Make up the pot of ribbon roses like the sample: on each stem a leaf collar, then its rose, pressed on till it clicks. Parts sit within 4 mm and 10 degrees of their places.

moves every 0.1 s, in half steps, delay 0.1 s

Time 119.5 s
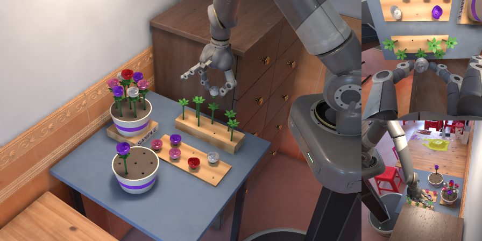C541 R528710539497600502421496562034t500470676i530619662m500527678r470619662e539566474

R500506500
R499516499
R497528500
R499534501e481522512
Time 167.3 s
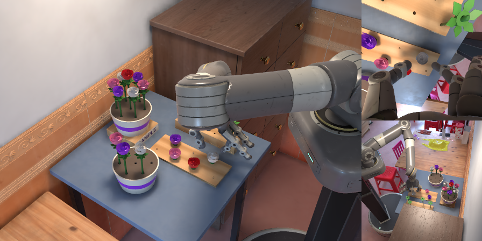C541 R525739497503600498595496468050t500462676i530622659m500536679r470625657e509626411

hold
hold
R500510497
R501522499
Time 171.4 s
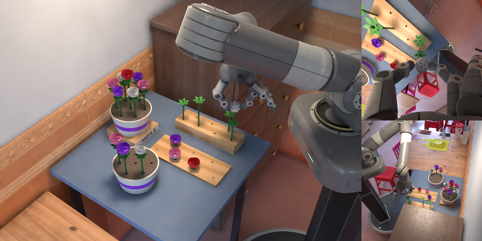C541 R544710516504600500600496503033t500470675i530619662m500526678r470620661e510599432

Ri500505496
hold
R500502500
R500510500
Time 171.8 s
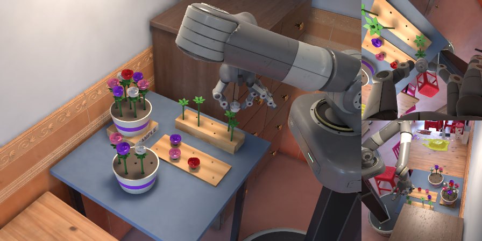C541 R544710516504600500600496503033t500470675i530620661m500526678r470621660e510599432

R500520500r500501500
R500532500
R503534500
R501524499
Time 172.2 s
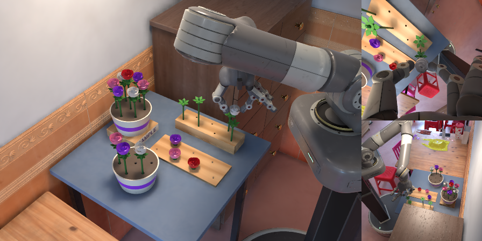C541 R544715516504600500600496503034t500470675i530623659m500526678r470622659e509602433

R500512500r500501499
R500506500
hold
R500504500r500499500
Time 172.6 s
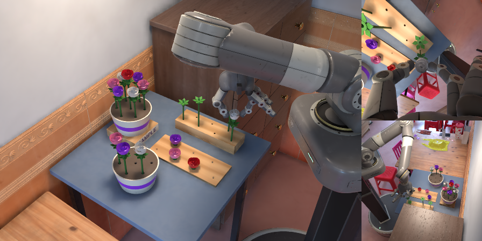C541 R544718516504600500600496503034t500470675i530623659m500527678r470622659e508604435

R500506500r500499501
R500508500
R500508500
R500506500r500500499
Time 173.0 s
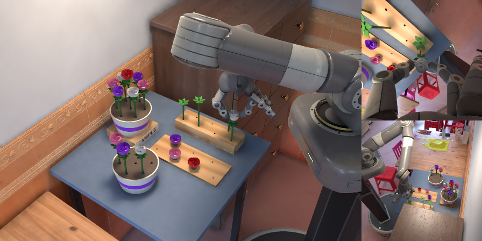C541 R544720516504600500600496503034t500470675i530623659m500527678r470623659e508605435

R500504500
Rr500500499
hold
Rr500500501
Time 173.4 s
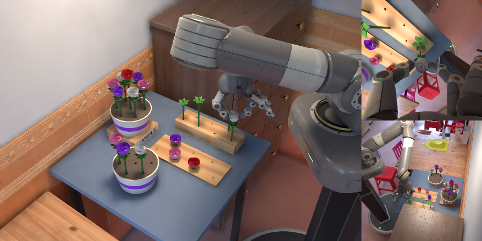C541 R544721516504600500600496503034t500470675i530623659m500527678r470622659e507606435

hold
hold
R500502500r500499500
R500504500m500499500
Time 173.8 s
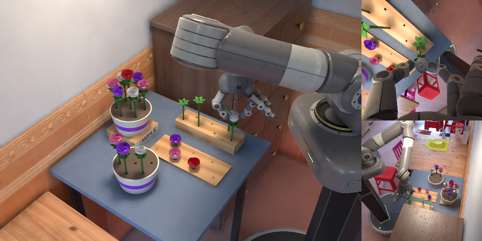C541 R544721516504600500600496503034t500470675i530623659m500527678r470622659e507606435

Rt500501500m500499500r500501499
Rt500498500m500502500
R501500499t500497500m500503500
Rt500495500m500504500
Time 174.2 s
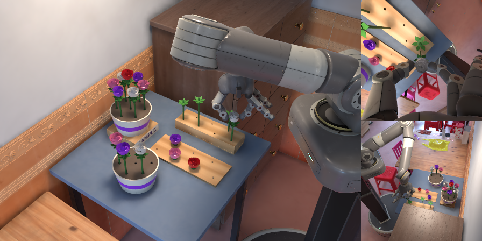C541 R544721516504600500600496503035t500469676i530623659m500528678r470619662e507606435

Rt500495500m500506500r500504497
Ri500501499r500504496
hold
Ri500502498r500503498
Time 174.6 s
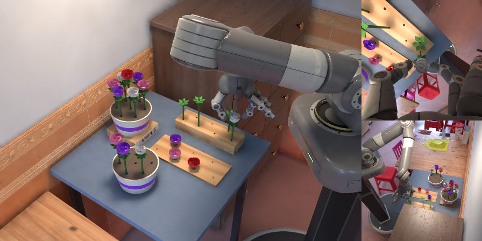C541 R544721516504600500600496503046t500464676i530623659m500533678r470622659e507606435

hold
R500492500
R499480501i500503497
R497470500t500501500i500502498m500498500
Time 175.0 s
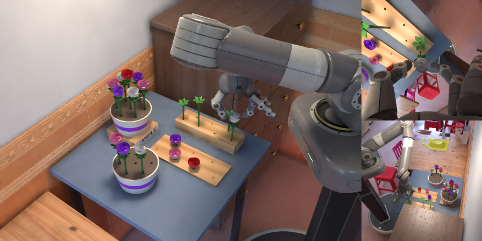C541 R544720516504600500600496503047t500463676i530622659m500534678r470624658e507606435

R499468499t500504499i500501499m500493498r500499501e509484486
R500476500t500501500i500503497m500498500r500501499
Rt500504500i500502498m500495499r500500499
R500498500t500502501i500503497m500501501r500501498
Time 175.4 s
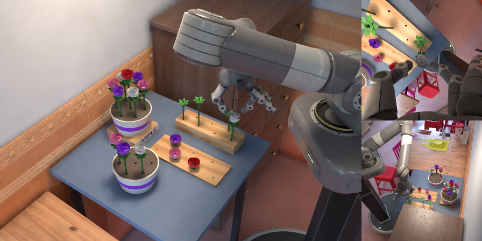C541 R543714516504600500600496503042t500465675i530621660m500530678r470623658e509602433

Rt500502500i500503497m500497500r500501499
Rt500502500i500504496r500504496
Rt500510500m500489500
Rt500512500m500489500
Rt500511500m500496500
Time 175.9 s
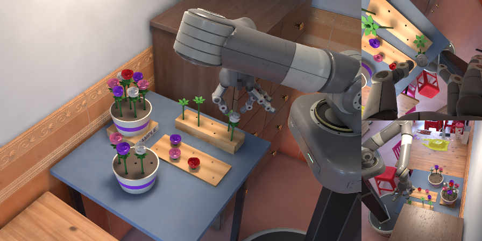C541 R544714516504600500600496503033t500469676i530620661m500526678r470620661e509602433

Rt500505500m500496500
Rt500501500
Rt500503499i500503498m500492498r500503497
Rt500501500i500504496m500499500r500505495
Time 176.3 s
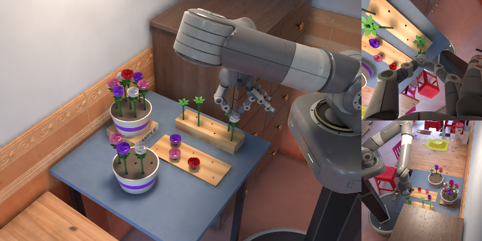C541 R544714516504600500600496503016t500479676i530620661m500519678r470619662e509602433

R500506500t500505499i500502498m500496499r500504497
R500512500t500500501i500503497m500502501r500506494
R500512500m500502501r500505496
R500510500m500503501r500503497
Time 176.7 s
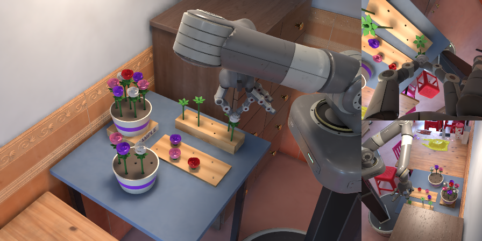C541 R544716516504600500600496503010t500482675i530623658m500515677r470621660e509603433

R500510500m500503501
R499514501
R499516501m500504503
R499518499m500505503
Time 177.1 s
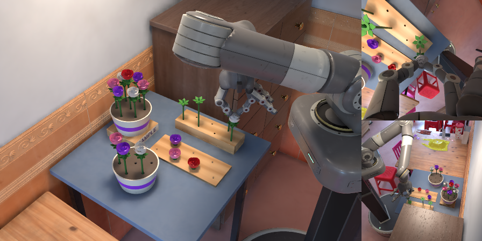C541 R544717516505600500600495503012t500480676i530625657m500515676r470624657e508604434

R499518499m500505504
Rm500506504
Rt500499500m500506505
Rm500507505
hold
Rm500508506
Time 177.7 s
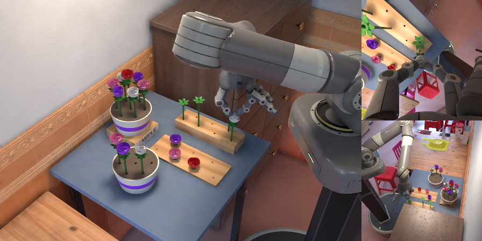C541 R544717516505600500600495503012t500480676i530625657m500515676r470624657e508604434

R496518498
R496522498m500509506
R496524498
R496526498m500510506
Rm500511506
hold
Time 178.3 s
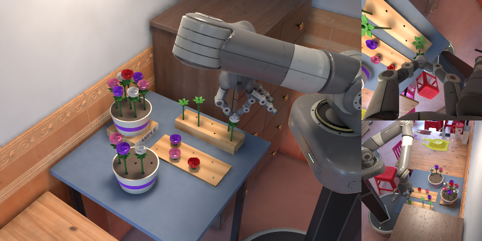C541 R544717516505600500600494503012t500480676i530625657m500515677r470624657e508604434

Rm500512506
hold
Rt500497502m500501502
Rt500496502m500499501
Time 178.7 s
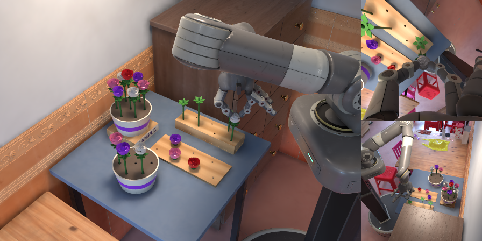C541 R544718516505600500600495503019t500482674i530625657m500525681r470624657e508605434

R500512497t500492502m500502500
R500496497t500481502m500511499
R501478499t500473501m500519498
R503480500t500475500m500512497
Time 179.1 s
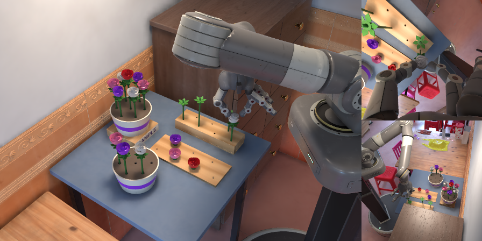C541 R543717516504600500600496503035t500472676i530625657m500530681r470624657e508604434

R500492500t500491500m500503498
Rt500502500m500497499
R499502501t500506500
R500504500
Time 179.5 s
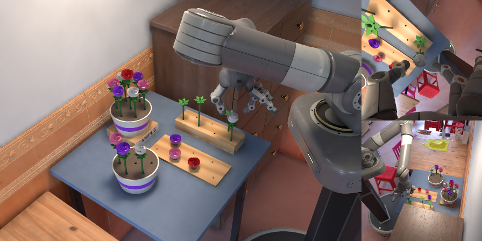C541 R543715516504600500600496503055t500459676i530625657m500537678r470624657e509602433

R500506500
R500510500
R500514500
R500516500
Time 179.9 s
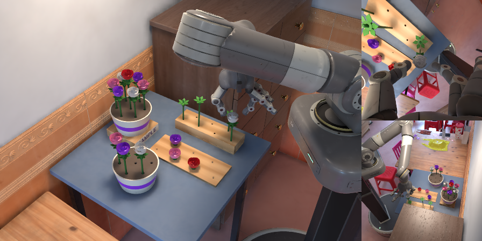C541 R544717516504600500600496503051t500461676i530625657m500536678r470624657e509603434

R500518500
R500520500
R500518500
R500510500
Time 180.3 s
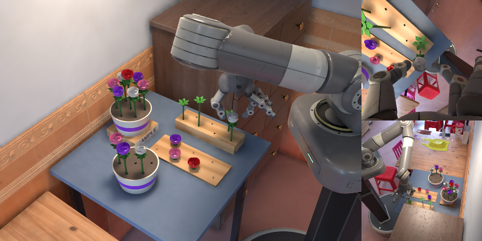C541 R544721516504600500600496503051t500462676i530625657m500536678r470624657e508606435

hold
hold
Rt500505500m500495500
hold
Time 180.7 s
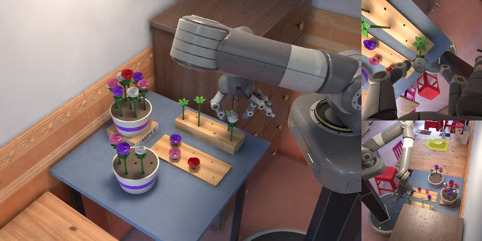C541 R543721516504600500600496503051t500462676i530625657m500536678r470624657e507606435

Rt500506500m500494500
Rt500502500m500498500
Rt500505499i500497502m500494499r500498502
Rt500503500i500500501m500498500r500501500
Rt500503499i500500501m500495499r500499501
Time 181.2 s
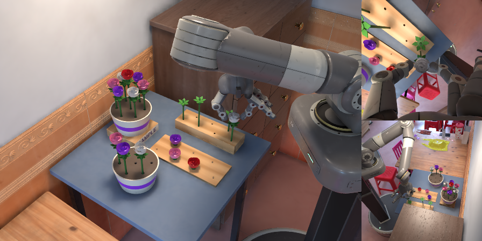C541 R543721516504600500600496503039t500467676i530624657m500530678r470624657e507606435

Rt500505499i500497503m500491498r500496504
Rt500507498i500493506m500488496r500492507
Ri500490508m500490497r500491507
Ri500492506r500491507
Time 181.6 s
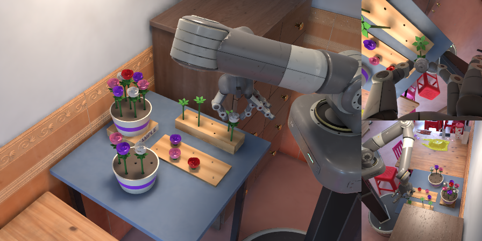C541 R543721516504600500600496503035t500469676i530618663m500527678r470620661e507606435

Ri500495503m500493499r500493505
Rt500505499r500494504
Rt500504499i500502498m500495499r500497502
R500490500t500502500i500507495m500497499
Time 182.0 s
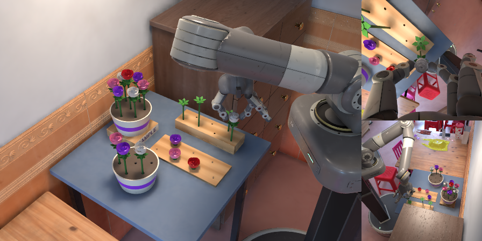C541 R543721516504600500600496503033t500470675i530605672m500526678r470610669e507606435

R500476500i500510493m500498499r500501499
R500454500t500501500i500511492m500499500r500503497
R499432499i500511492r500504496
R485414495i500510492m500499500r500505496e527452461
